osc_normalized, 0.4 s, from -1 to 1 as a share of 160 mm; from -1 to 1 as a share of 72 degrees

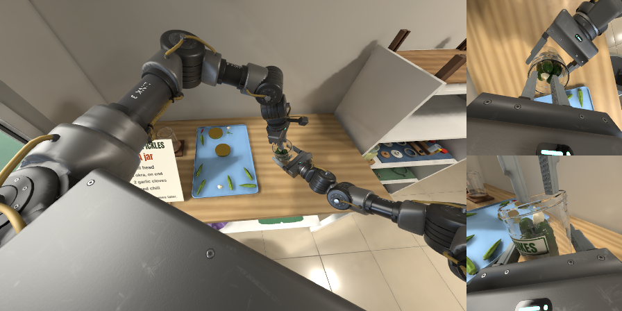R 615 19 141, 52 83 -22, 83 -43 36, 83. L 598 31 217, 23 -31 -92, -97 0 -24, 27. Base. Head 26 53. Camera 118 32 717, 54 26 -80, 43 -90 0

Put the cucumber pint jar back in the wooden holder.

[-0.031, 0.048, -0.004, 0.089, 0.060, -0.020, -0.27, -0.031, -0.001, 0.106, 0.173, 0.171, 0.233, -0.22, 0.000, 0.000, 0.000, 0.000, 0.000]
